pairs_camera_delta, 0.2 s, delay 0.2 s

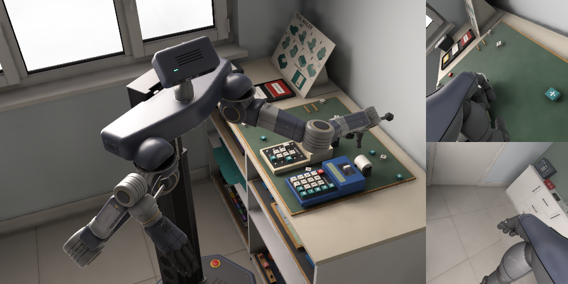R -96 313 1368, 8 78 62, 80 32 -50, 96, tips 15 -12 123, 21 106 124, 4 106 125, -13 107 122, -28 104 102. L 570 3 2044, 6 78 62, 23 59 -77, 20, tips 17 -23 106, 17 -71 107, 6 -44 74, -10 -40 66, -22 -39 60. Base. Camera 1406, -7 -78 -62

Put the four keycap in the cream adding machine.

R: position x=+0 y=-1 z=+0 | L: position x=+100 y=+33 z=+16 rotation rx=+2.0 ry=+25.8 rz=+19.7 grip=+1 thumb thumb_x=+0 thumb_y=+1 thumb_z=+0 index index_x=+0 index_y=+0 index_z=+0 middle middle_x=+0 middle_y=+0 middle_z=+0 ring ring_x=+0 ring_y=+0 ring_z=+0 little little_x=+0 little_y=+0 little_z=+0
